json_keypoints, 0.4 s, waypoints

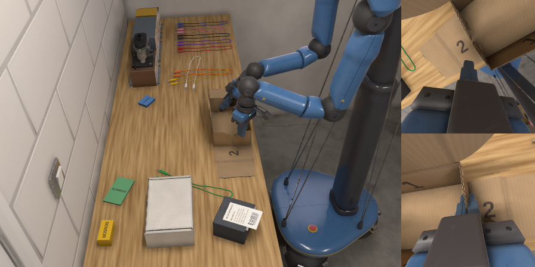R 504 -121 896, 63 -1 -78, -1 -100 0, 6. L 458 149 966, 9 -3 -100, -71 -70 -4, 0. Base. Camera 650 1352 2056, -2 -75 -67, -100 7 -5
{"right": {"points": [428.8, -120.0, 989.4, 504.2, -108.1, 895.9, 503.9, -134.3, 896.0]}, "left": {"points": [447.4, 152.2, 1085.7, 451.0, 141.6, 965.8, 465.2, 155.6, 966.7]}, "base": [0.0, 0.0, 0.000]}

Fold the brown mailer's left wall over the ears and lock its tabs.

{"right": {"points": [426.0, -120.2, 978.2, 501.8, -109.5, 885.0, 501.3, -133.8, 884.9]}, "left": {"points": [474.0, 232.1, 1063.0, 476.9, 222.1, 943.0, 483.3, 241.5, 943.3]}}
